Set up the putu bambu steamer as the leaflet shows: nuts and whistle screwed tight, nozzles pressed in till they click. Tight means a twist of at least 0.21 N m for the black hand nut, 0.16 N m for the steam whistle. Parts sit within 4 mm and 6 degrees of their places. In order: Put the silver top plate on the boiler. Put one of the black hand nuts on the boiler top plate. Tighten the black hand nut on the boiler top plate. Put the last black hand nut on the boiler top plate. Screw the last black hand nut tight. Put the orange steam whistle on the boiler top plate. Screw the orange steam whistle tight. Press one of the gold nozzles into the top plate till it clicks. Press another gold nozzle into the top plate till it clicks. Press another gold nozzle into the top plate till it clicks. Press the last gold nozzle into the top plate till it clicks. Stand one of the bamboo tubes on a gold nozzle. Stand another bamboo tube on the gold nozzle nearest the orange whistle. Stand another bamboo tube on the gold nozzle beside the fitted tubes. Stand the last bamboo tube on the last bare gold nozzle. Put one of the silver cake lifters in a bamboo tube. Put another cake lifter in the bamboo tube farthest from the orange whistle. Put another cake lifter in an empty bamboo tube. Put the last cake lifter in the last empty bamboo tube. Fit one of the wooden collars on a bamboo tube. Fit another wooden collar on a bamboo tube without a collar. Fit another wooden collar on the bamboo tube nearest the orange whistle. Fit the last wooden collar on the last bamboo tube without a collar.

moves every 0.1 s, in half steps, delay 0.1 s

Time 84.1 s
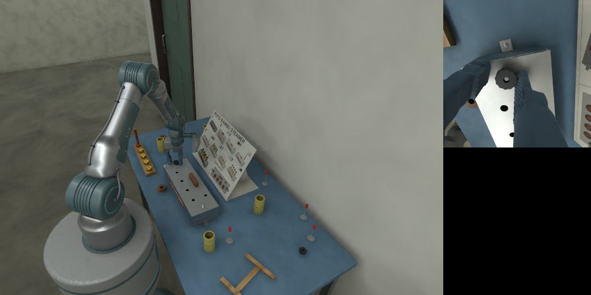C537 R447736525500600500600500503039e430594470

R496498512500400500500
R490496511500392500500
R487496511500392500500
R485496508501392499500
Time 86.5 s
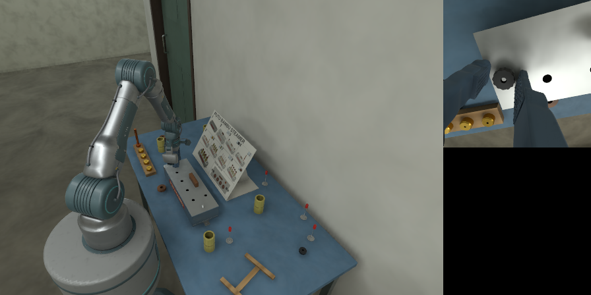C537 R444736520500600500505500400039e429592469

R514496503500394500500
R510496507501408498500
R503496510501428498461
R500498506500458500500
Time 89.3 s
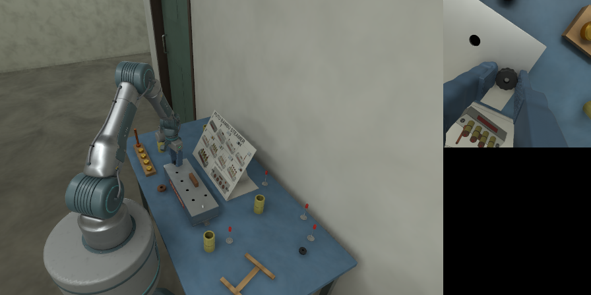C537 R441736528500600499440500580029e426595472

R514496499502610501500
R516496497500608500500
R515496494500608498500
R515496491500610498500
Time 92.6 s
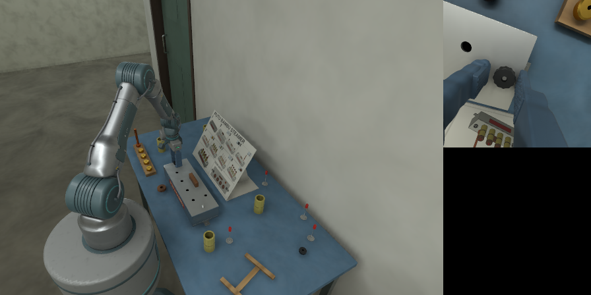C537 R441736529500600500442500581040e426596472

R489496483500396500500
R493496481500396500500
R497498482500394500500
R501498482500394500500
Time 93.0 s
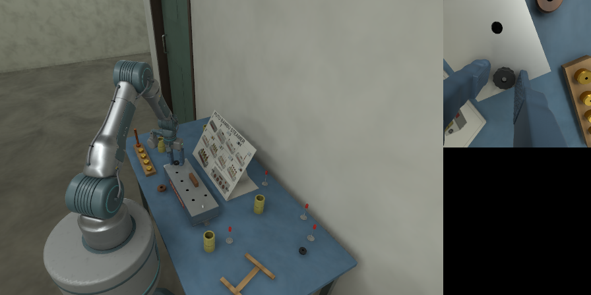C537 R439736525500600500401500516040e425594471

R505498480500396500500
R507496481500396500500
R509496484500394500500
R514496488501394498500
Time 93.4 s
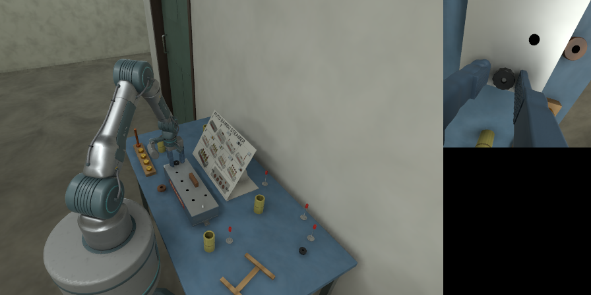C537 R440736522500600500419500442040e426592470

R515498489500394497500
R515498491499394498500
R515498494500396500500
R514498500500404500500
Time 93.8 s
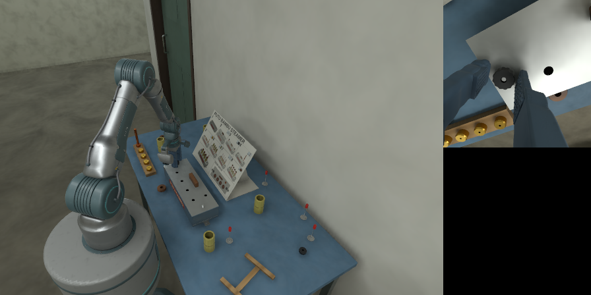C537 R443736520500600500485500401040e428592469

R512498504500418498500
R507496506500442498461
R502496501
R499496497500494500500
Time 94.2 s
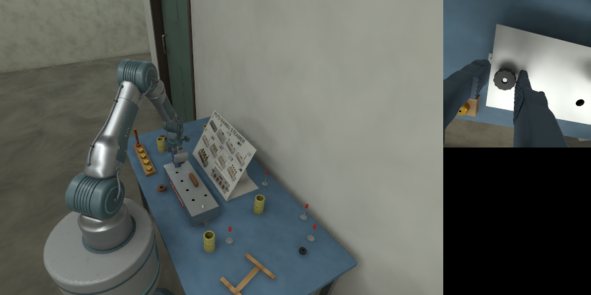C537 R445736521500600500543500410040e429593469

hold
hold
hold
R497498492500518500500
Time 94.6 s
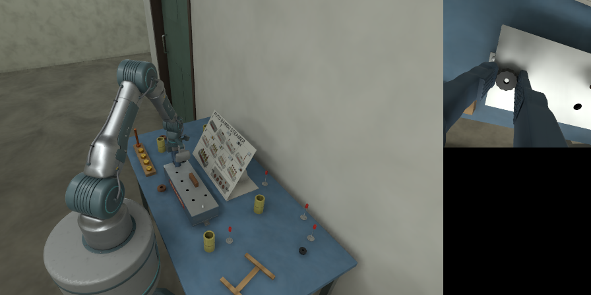C537 R445736522500600500546500411029e429593469

R493498492500544500500
R490498493502572501500
R487498495501594503500
R484498497500604502500
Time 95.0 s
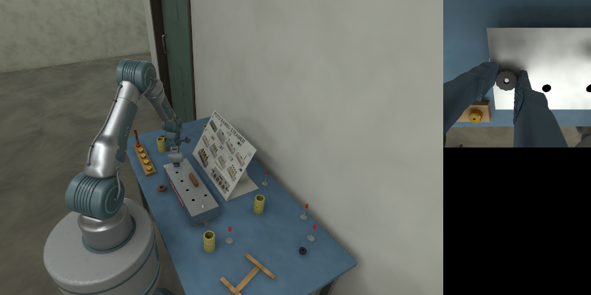C537 R444736521501600500509500400029e429593469

R486498500500608502500
R486498503500606502500
R487498506501606502500
R488498508501606502500
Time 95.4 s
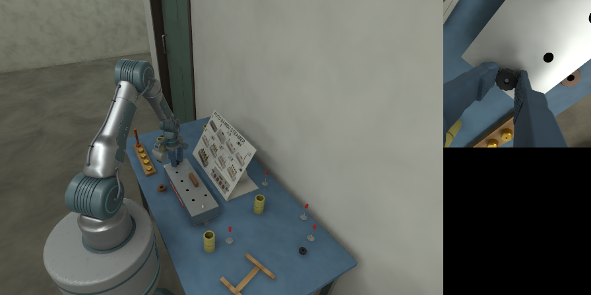C537 R441736522501600499435500424029e427593470

R493496510501606501500
R495496511502606501500
R498496512502608501500
R502496513502608500500
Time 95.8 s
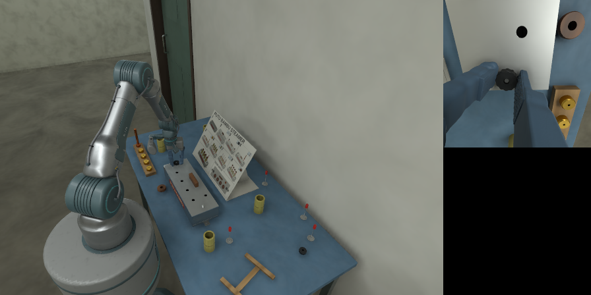C537 R440736524500600499400500493029e426594471

R504496512502606500500
R507496511502606500500
R509496509502606499500
R513496508502606499500
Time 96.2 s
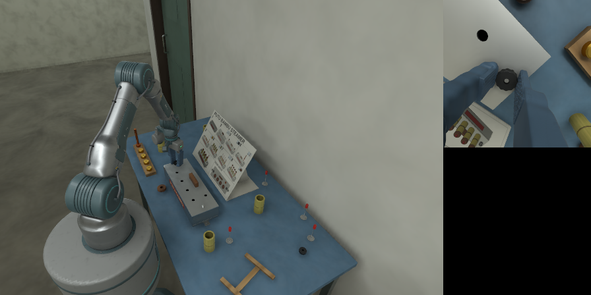C537 R440736527500600499425500567029e426595472

R514496505503606500500
R515496502503606499500
R517496500501606498500
R517498496500606498500
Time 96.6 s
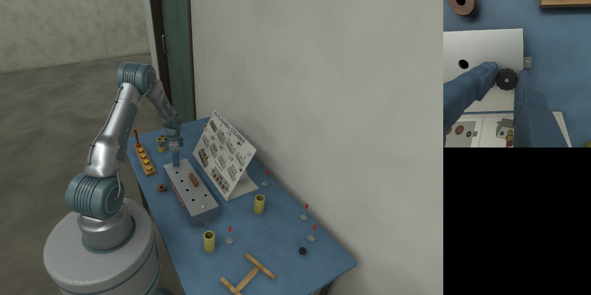C537 R443736528499600500495500600029e428596472

R514496493500608500500
R513496493500600500500
R509496491499586498500
R507496493499560498500
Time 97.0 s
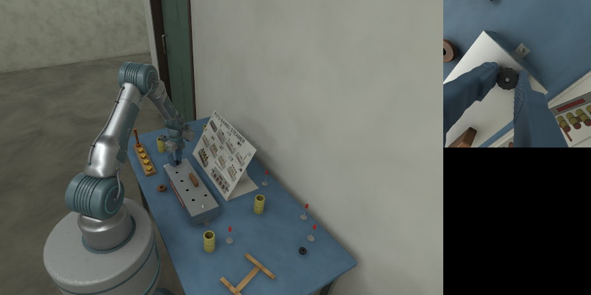C537 R445737527500600500563500577028e429596471

R504496496500532500500
R501498496500512500500
hold
hold
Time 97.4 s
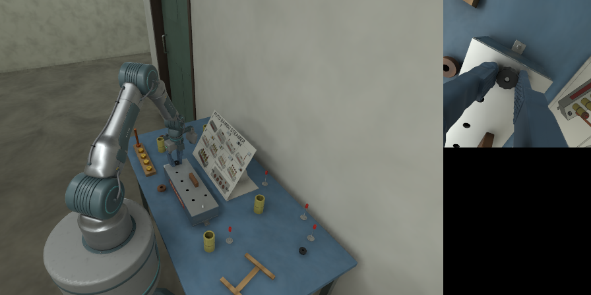C537 R446737527500600500577500564029e430596471

R501498496500530500500
R504498493500552500500
R502498494500540500500
R500498496500516500500
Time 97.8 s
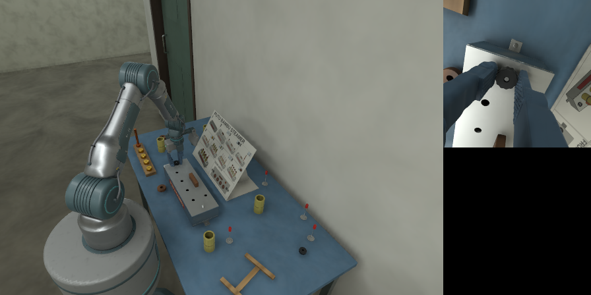C537 R447737526500600500589500546030e430595471

hold
hold
R500496496500528500500
R501496494500550500500
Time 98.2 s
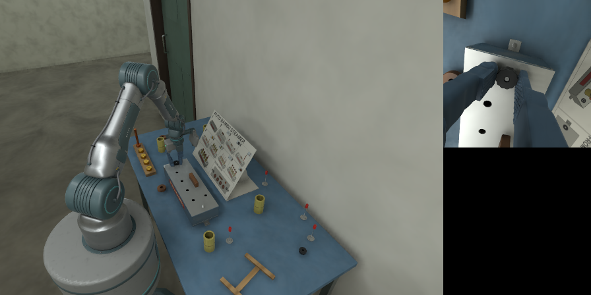C537 R447737526500600500591500542030e430595471

R500496494500540500500
hold
hold
hold
